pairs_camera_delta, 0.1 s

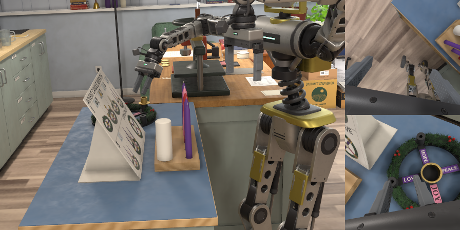R -134 -100 2028, -38 92 -12, -70 -19 69, 41. L 190 -115 1340, 4 95 30, -50 -24 83, 110. Base. Camera 1507, -4 -95 -30

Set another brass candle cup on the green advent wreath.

R: position x=+5 y=+17 z=-55 rotation rx=-0.6 ry=-8.9 rz=-3.2 | L: position x=+0 y=+0 z=+0 | base forward=+0 left=+0 turn_left=+0.0
